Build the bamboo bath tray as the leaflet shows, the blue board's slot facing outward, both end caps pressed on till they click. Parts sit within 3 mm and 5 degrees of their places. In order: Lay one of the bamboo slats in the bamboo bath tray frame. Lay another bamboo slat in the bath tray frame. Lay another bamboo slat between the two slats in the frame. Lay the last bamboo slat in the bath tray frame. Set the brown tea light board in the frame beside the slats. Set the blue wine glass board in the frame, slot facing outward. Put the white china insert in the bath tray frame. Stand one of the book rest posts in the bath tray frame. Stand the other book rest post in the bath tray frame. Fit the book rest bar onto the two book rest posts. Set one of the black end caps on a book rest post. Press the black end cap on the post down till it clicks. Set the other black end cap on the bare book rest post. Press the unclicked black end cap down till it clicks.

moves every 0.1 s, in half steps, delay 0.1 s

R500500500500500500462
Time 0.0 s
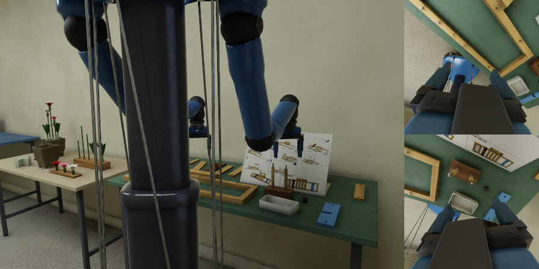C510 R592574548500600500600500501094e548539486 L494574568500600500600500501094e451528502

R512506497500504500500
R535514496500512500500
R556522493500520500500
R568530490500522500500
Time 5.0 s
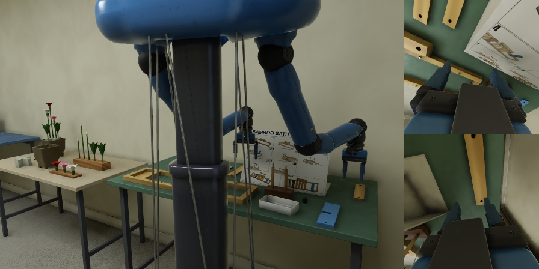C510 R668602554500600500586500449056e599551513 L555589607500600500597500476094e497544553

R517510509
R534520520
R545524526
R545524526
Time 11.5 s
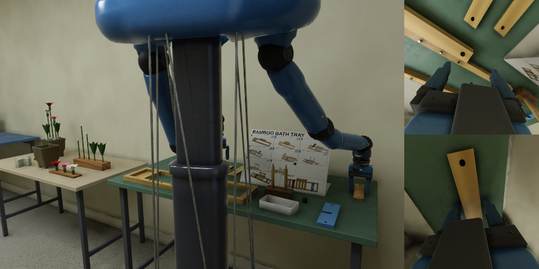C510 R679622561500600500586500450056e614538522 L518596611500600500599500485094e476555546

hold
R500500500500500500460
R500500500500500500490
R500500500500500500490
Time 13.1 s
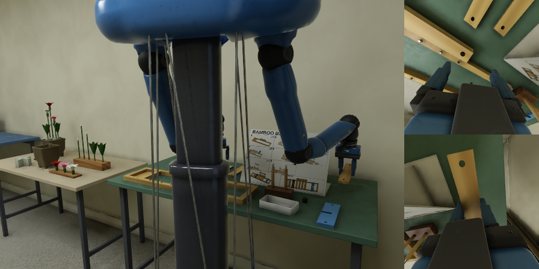C510 R657594552509599512582500442039e586557505 L518596611500600500599500485094e476555546

R417444487511508494500
R417444493510508493500
R417442501510508493500
R422444512510508493500
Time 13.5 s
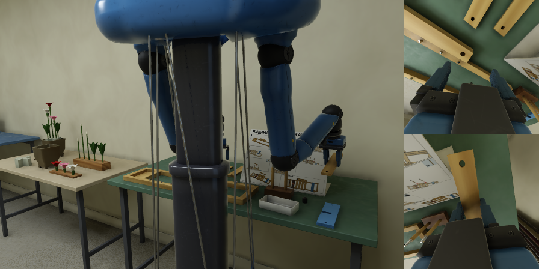C510 R639582549515597519578500437039e572561497 L518596611500600500599500485094e476555546

R428448521510506493500
R442460527509506494500
R457476528507506496500
R477488520
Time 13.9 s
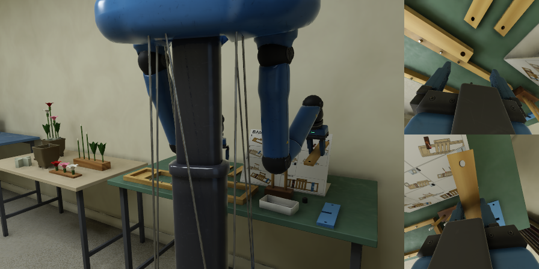C510 R624571552522595524574500433039e564562493 L518596611500600500599500485094e476555546

hold
hold
hold
hold
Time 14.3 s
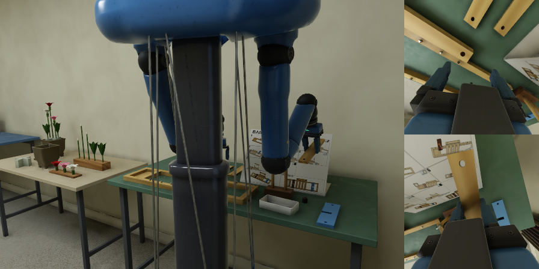C510 R621569555523594526573501432039e564562493 L518596611500600500599500485094e476555546

B502505497
B506514491
B511525483
B515535477
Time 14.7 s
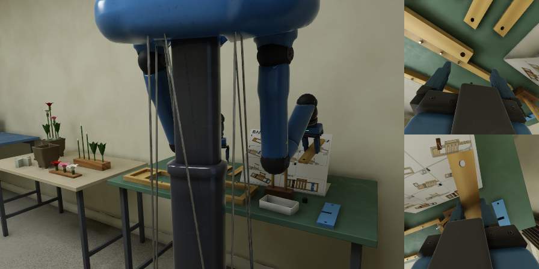C510 R620570555523594526573501431039e562562494 L518596612500600500599500484094e474555548

B519544472
B522551467
B524555463
B525557461
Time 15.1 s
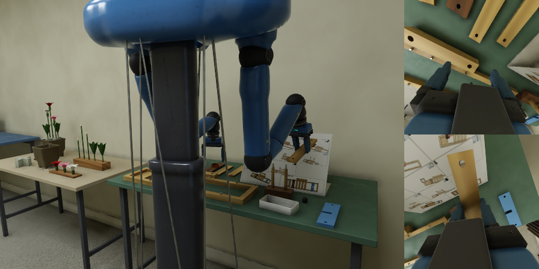C510 R609569558525594523566501425039e547562502 L513596624500600500597500475094e464555563

B526558461
B525557462
B524554464
B521549468
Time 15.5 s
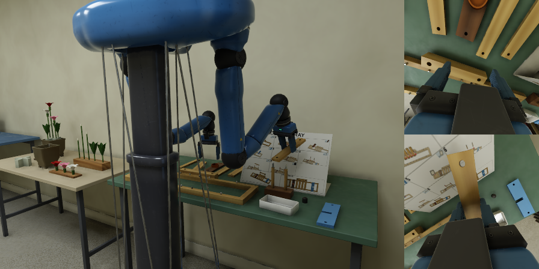C510 R596569562528594520557501418039e527562514 L508596639500600500593500464094e452555584

B518541473
B514533478
B510523484
B505512491
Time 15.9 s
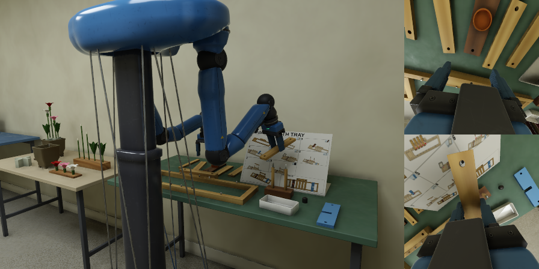C510 R586569568530594517550500413039e513562525 L504596652500600499590500456094e445555601

hold
hold
hold
hold
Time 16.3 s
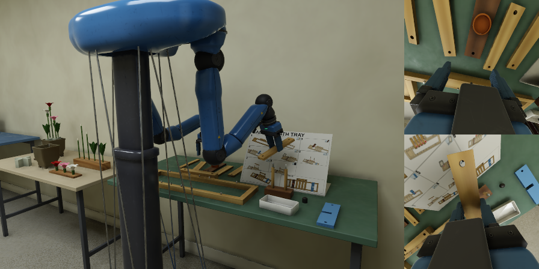C510 R585569567530594517549500413039e511562526 L505596653500600500589500455094e444555604

hold
hold
hold
hold
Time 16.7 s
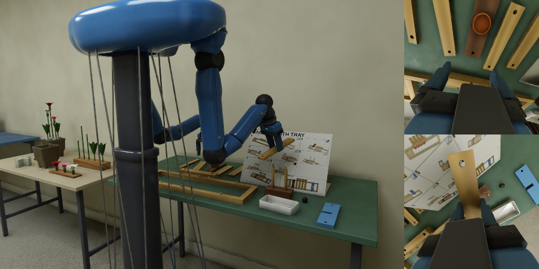C510 R585569568530594517549500413039e511562526 L505596653500600500589500455094e444555604

hold
R468512506498494504500
R433524517496488507500
R412530523494486508500
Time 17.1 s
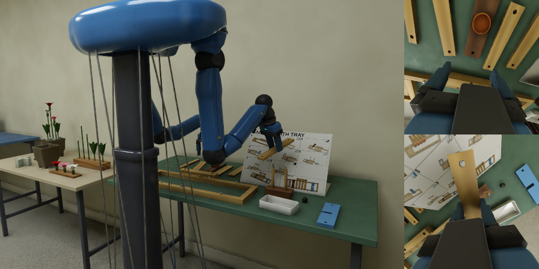C510 R582571568528594517550501413039e510562525 L505596653500600500589500455094e444555604

R402534524494484508500
R399538522495484509500
R401538522495484511500
R401538522495482511500
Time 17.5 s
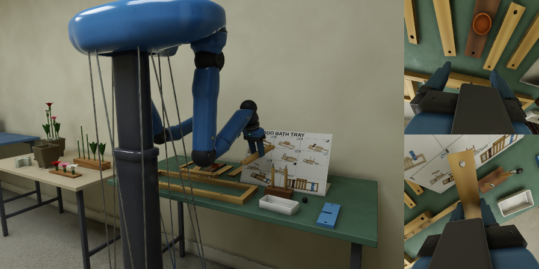C510 R562578573521596515560499420039e499561516 L505596653500600500589500455094e444555604

R401540523493484510500
R401540523493484510500
R400538525493484510500
R401538523493484510500
